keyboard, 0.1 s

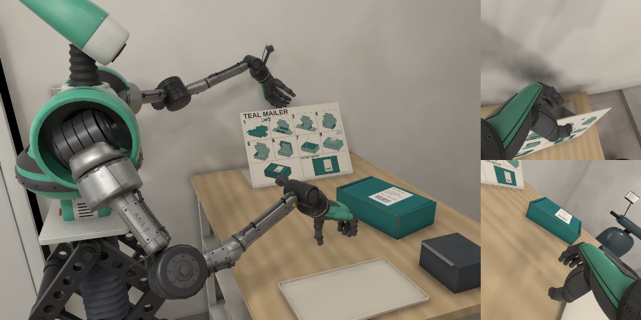R 210 555 902, 6 98 18, 85 -15 50, 58, tips 15 10 125, 21 83 125, 4 83 125, -12 84 121, -28 86 110. L 184 321 1578, 82 55 -14, 20 -51 -84, 46, tips 15 -16 124, 21 -77 125, 4 -77 125, -13 -78 122, -28 -80 109. Base. Camera 624, -2 35 94, 100 5 0

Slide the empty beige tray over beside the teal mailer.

R> r2 s19 k2 e4 j1
